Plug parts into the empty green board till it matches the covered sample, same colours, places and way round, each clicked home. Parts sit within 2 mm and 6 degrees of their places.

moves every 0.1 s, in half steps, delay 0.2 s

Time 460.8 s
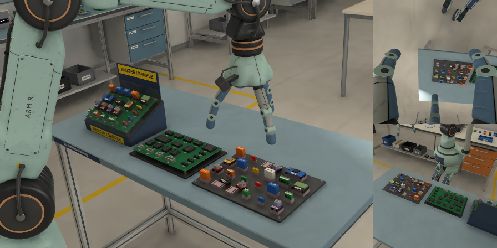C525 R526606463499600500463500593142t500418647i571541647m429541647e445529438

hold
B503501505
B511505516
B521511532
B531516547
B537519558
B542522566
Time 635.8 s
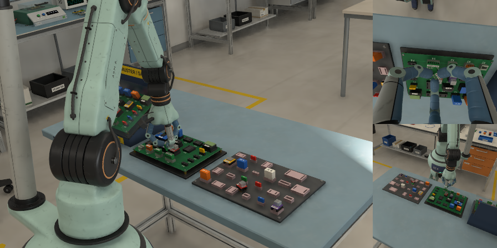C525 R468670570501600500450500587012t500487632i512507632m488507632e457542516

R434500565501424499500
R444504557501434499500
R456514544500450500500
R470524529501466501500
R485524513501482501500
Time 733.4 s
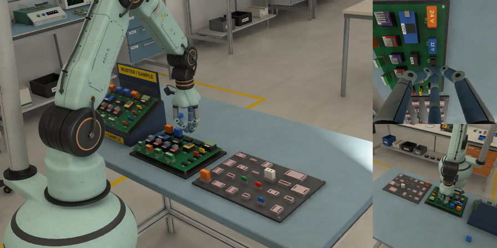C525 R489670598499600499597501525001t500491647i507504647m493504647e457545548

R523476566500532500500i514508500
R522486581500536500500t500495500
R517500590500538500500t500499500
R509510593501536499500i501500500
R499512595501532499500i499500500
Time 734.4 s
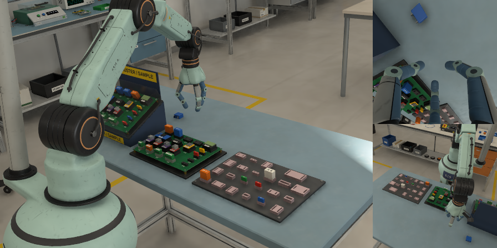C525 R493668640500600498597500477048t500468647i528516647m472516646e459569572

R451524561
R453524547
R460520537
R472516524
R485510513
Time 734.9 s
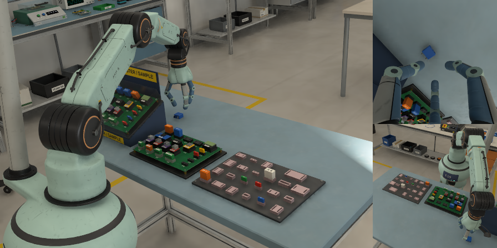C525 R481673657500600498597500476048t500468647i527516647m473516646e454581581

R493504507
hold
hold
hold
hold
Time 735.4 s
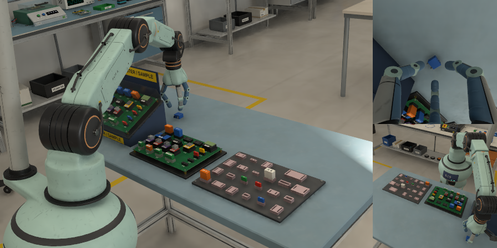C525 R478675659500600499597500476048t500468647i527516647m473516646e453583582

R497508500500494500500
R496518499500490500500
R496526499500490500500
R496530499500490500500
R497534500
R500532500
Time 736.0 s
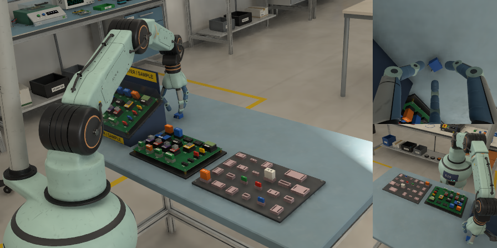C525 R477680659500600499599500484048t500468647i527516647m473516646e453585583

R500524500
R500514500
R500506500
hold
hold
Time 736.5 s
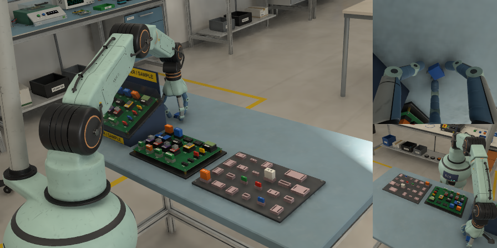C525 R477686659500600499599500484048t500468647i527516647m473516646e453588584

R500504500t500505500i496497500m504498500
R500506500
Rt500505500i496497500m504498500
Rt500505500i496497500m504498500
Rt500505500i496498500m504498500
Rt500506500i496498500m504497500
Rt500505500i496498500m504497500
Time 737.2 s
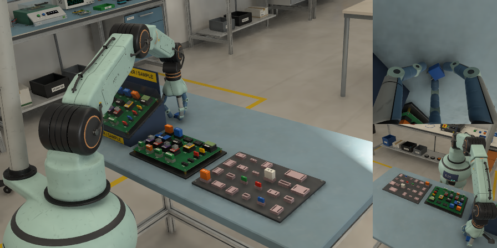C525 R477686659500600499599500484036t500473647i522513646m478513646e453588584

Rt500506500i496498500m504497500
R501504499t500502499i498499499m502499499
R501500499t500506497i493496496m507496496
R500494500t500509495i488493494m511493494
R500484500t500510496i488493494m512493494
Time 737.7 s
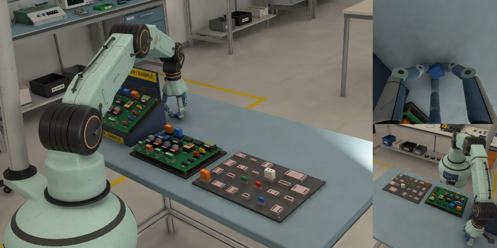C525 R477686659500600499599500484029t500478647i520511646m480511646e453588584

R500480500
R500482500
R500488500
R500492500
R500496500
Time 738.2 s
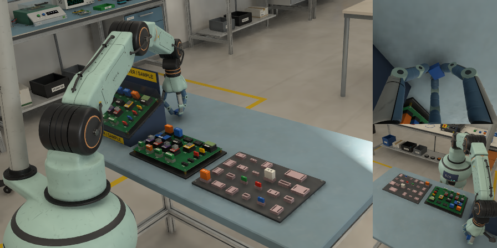C525 R477681659500600499599500484028t500478646i519511646m481511646e453586583

hold
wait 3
R504498496
R512498490500498500500
R523498481500496500500
R533496471500494500500
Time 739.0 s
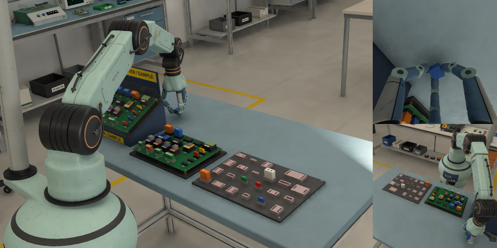C525 R478681658500600499599500484028t500478646i519511646m481511646e453584583

R543494460500494500500
R551494452500492500500
R556496446499488501500
R555496444499484501500
R553496443500468500500
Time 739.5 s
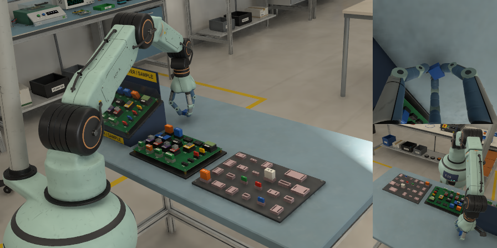C525 R488680648500600499600500491028t500478646i519511646m481511646e459577577

R552498442500452500500
R550500438499446499500
R547502438499446499500
R546502436499444501500
R545502435499444501500
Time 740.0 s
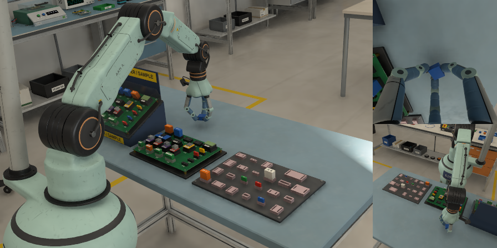C525 R502679632500600499596501528028t500478646i519511646m481511646e466570568

R543502433500444500500
R543500433499446499500
R542502432497446500500
R542502432499446501500
R540504434500448500500
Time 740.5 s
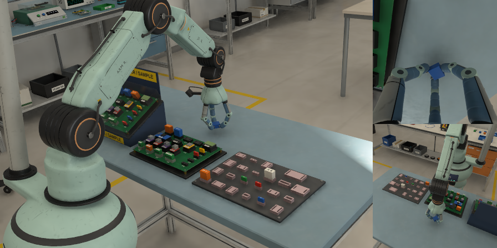C525 R514680614500600499569501573028t500478646i519511646m481511646e472564560

R539506438500450500500
R534508449500458500500
R528512461497466500500
R520510475497478500500
R511506485500488500500
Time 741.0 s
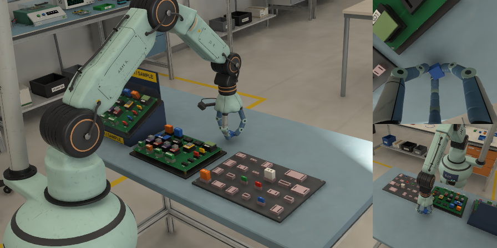C525 R525681598499600499530501595028t500478646i519511646m481511646e477562553

R505502491
hold
hold
hold
hold
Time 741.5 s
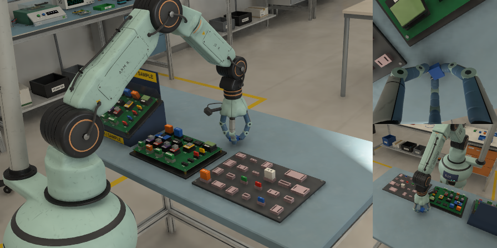C525 R527683595499600499523501597028t500478646i519511646m481511646e478563552

R500506500
R500512500
R501512501
R499508501
R500506500
R500506500
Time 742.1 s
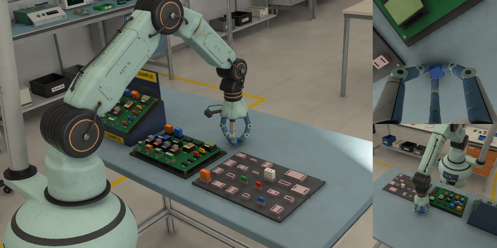C525 R527685595499600499523501597028t500478646i519511646m481511646e479564553

hold
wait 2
Rt500505498i494497498m506497498
Rt500501500i499500500m501500500
Rt500498500i502501500m498501500
Rt500496500i503502500m496502500
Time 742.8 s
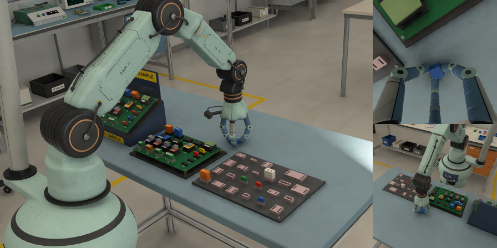C525 R527685595499600499523501597028t500478646i519511646m481511646e479564553

Rt500489500i509505500m491505500
hold
hold
hold
hold
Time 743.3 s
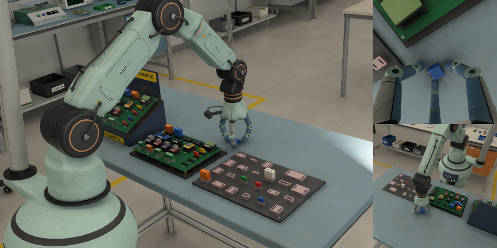C525 R527685595499600499523501597049t500467647i527516646m472516646e479564553

hold
R500498500
R500496500
R500488500
R500478500
R500470500
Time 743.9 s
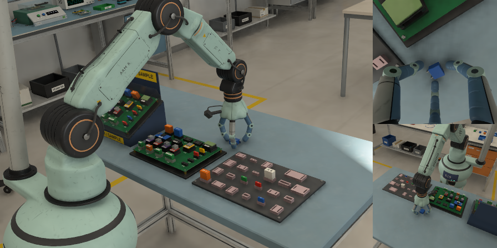C525 R527684595499600499523501597051t500466647i529517646m471517646e479564553

R500464500
R500464500
R500468500
R500480500
hold
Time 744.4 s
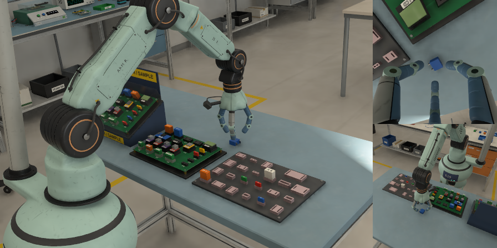C525 R527675595499600499523501597051t500466647i529517646m471517646e476559550

R500498500
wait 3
Rt500503501i497498500m503498500
Rt500505501
Rt500512496
Rt500512496
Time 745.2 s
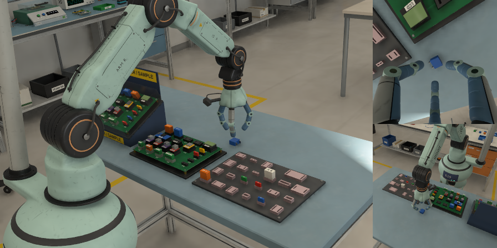C525 R527674595499600499523501597048t500468647i528516646m472516646e476558550

Rt500512495
Rt500511494
Rt500511494
Rt500510494
Rt500509494
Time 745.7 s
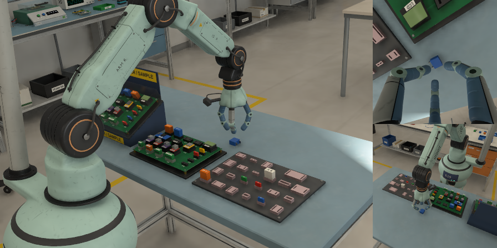C525 R527674595499600499523501597033t500486640i526515646m474515646e476558550

Rt500508495
Rt500507496
Rt500506497
Rt500506497
Rt500506497
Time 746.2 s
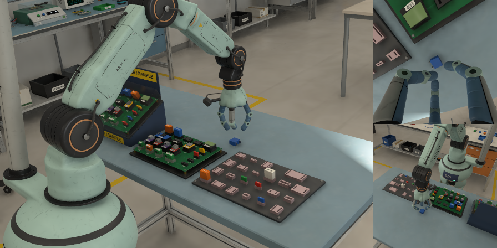C525 R527674595499600499523501597024t500500632i526515646m474515646e476558550

Rt500506497
Rt500508491
Rt500507494
Rt500507494
Rt500506494
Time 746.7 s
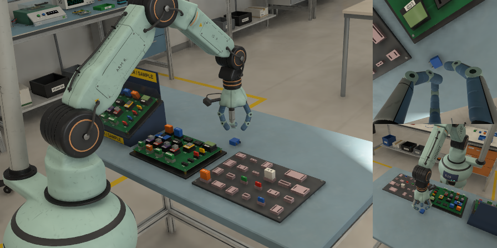C525 R527674595499600499523501597031t500511624i526515646m474515646e476558550

Rt500506494
Rt500506493
Rt500506493
Rt500506493
Rt500505493
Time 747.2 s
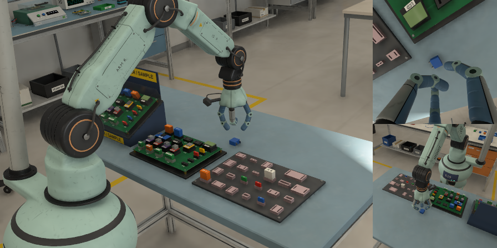C525 R527674595499600499523501597038t500521615i526515646m474515646e476558550

hold
Rt500502496
R500496500499502499500t500501497
R500492500499504499500
R499492501496514496500t500501497
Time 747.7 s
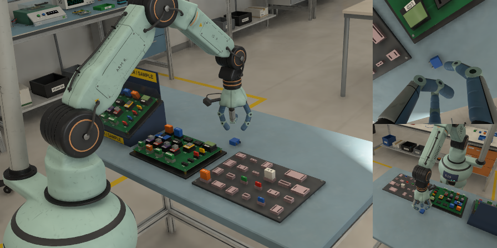C525 R527674595499600499523502597042t500527606i526515646m474515646e476558550

R497498503494524492500
R497500503491538486500
R496500504490550482500
R495500506489556476500
R495502506489560473500
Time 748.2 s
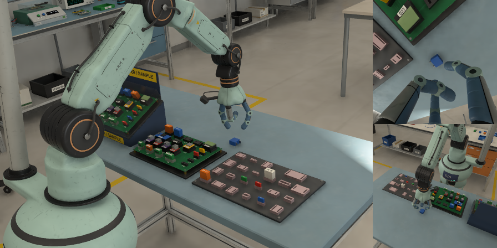C525 R527673595506599492545504589043t500528602i526515646m474515646e473558552

R495502506492562471500
R496500504493560469500t500500499
R496500504496558469500
R495502506499560466500
R495502506502558463500t500500501
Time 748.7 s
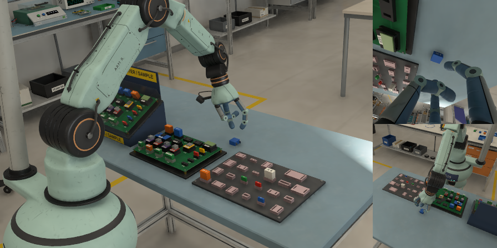C525 R526673596523594476585493552043t500528602i526515646m474515646e469560558

R495502506502556460500
R496502504503554459500
R495502506507552457500
R495502506508550456500t500500499
R496502504510548454500
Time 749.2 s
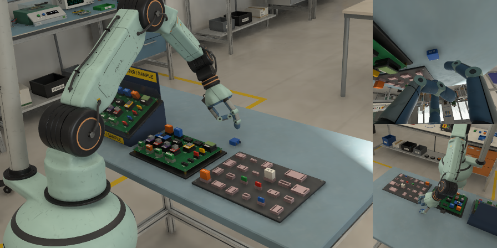C525 R525673597539583461591459503043t500528603i526515646m474515646e465566566

R494504503510546454500
R496506504511542456500t500500501
R496516504511532461500
R497528503509524470500
R497540500505516480500
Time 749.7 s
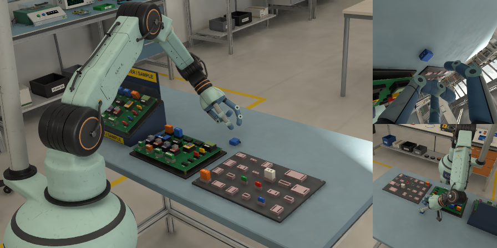C525 R524674598551569449560428464043t500528602i526515646m474515646e463574573

R500548500502508489500t500500499
R500538500
R500524500
R500510500t500500501
Rt500500501
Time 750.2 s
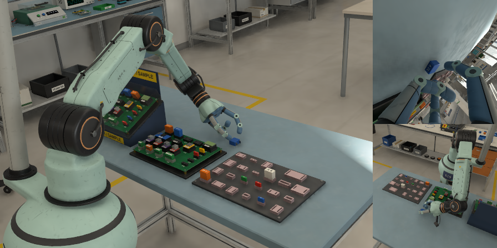C525 R524683598555563445546423456043t500528602i526515646m474515646e463582577

hold
hold
Rt500500499
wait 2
R499502499t500500501
Rt500500501
R500504497
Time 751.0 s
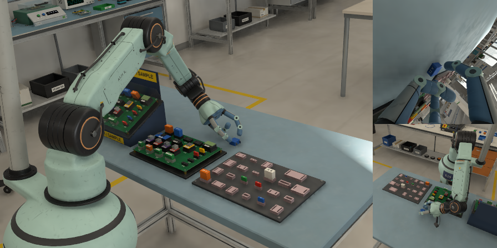C525 R524684598555564446546423456043t500528602i526515646m474515646e464582577

R501506499
R501510499t500500499
R500512500
R500510500
R500510500
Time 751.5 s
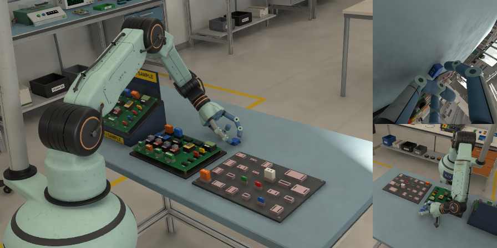C525 R524686598555564445546423456043t500528602i526515646m474515646e464584578

R500508500t500500501
hold
R500502500
Rt500500499
hold
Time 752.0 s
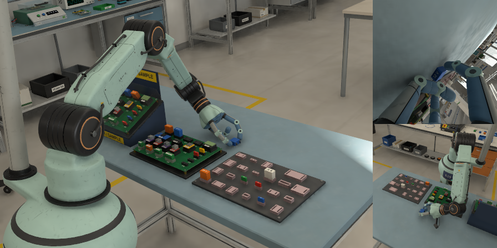C525 R524688598555564446546423456043t500528603i526515646m474515646e464585578

Rt500499500
Rt500498500
Rt500498502
Rt500498504
Rt500499505
R500502500500500500500t500499502i498499501m502499501
Rt500499499
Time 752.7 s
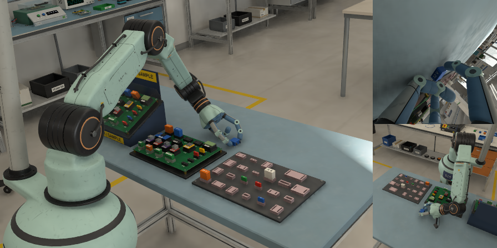C525 R524688598555564446546423456042t500527604i526515646m474515646e464585578

Rt500500499i498499501m502499501
Rt500500498i497498501m503498501
Rt500501499i497498500m503498500
Ri496498500m504498500
Rt500501502i496498499m504498499
Rt500500501i496497499m504497499
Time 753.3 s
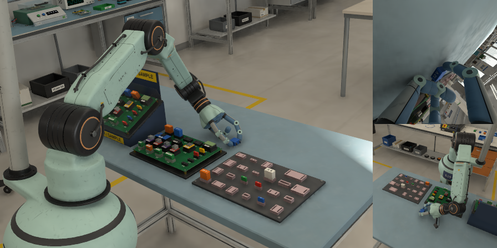C525 R524688598554564446546423456037t500528601i522513648m478513648e464585578

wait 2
R500500500
R500496500t500500501
R499492501
R500488500
R500484500
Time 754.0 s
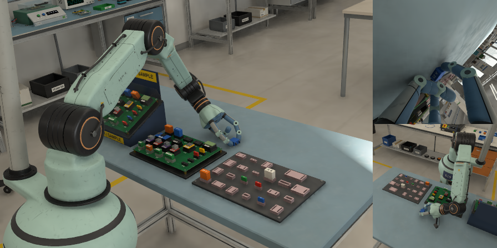C525 R524687598555564446546423456034t500529603i521511648m479511648e464584578

R500482500
R500484500
R500490500
hold
hold
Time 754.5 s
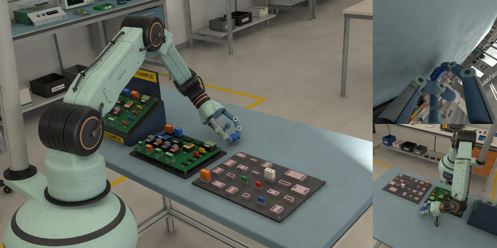C525 R524683598555564446546423456034t500529603i521510648m479510648e463581577

hold
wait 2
R500492500
R500482500
R501468499504500504500
R503460497507500510500
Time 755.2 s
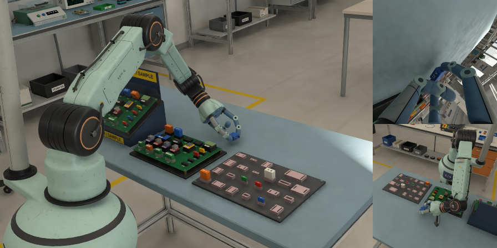C525 R524681598555564446546423456034t500529603i521510648m479510648e463580576

R504466496515500516500
R505478494523500525500
R508486491531502532500
R510492490534502537500
R511496491535500538500
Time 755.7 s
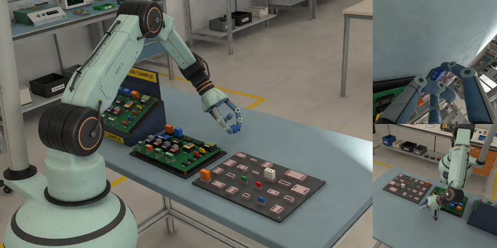C525 R525675597541581458558442444034t500529603i521510648m479510648e465567566

R511498491538500538500
R510498490538500538500
R511498491537500540500
R511500491537500540500
R512500490537500537500
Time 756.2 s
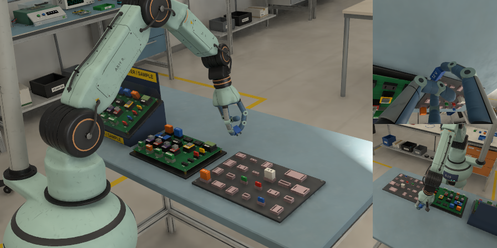C525 R526674595508599489571487431034t500529603i521510648m479510648e473559553

R511500488538500538500
R510502490537500540500
R510504490537500540500
R510506490538500538500
R508512491535500536500
